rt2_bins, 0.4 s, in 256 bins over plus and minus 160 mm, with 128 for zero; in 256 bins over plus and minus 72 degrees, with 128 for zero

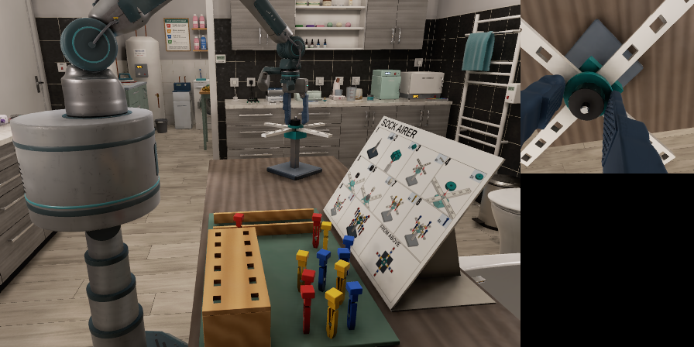R 663 37 194, 1 1 -100, -67 74 0, 46. Base. Camera -20 -1060 413, 43 85 -31, 89 -46 -1

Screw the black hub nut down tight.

0 125 120 128 128 128 181 124 128 128 128
